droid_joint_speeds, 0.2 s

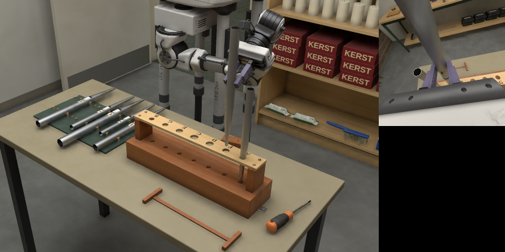R joints -95 88 37 74 85 86 20, 607 521 385, 85 1 -53, 1 -100 0, 24. Torso joints 520. Base. Camera 1604 1139 933, -68 -52 -51, -62 79 1

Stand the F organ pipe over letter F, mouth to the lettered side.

[-0.01, -0.04, 0.02, 0.03, 0.01, -0.02, 0.01, 0.83, 0.000, 0.000, 0.000, 0.00]
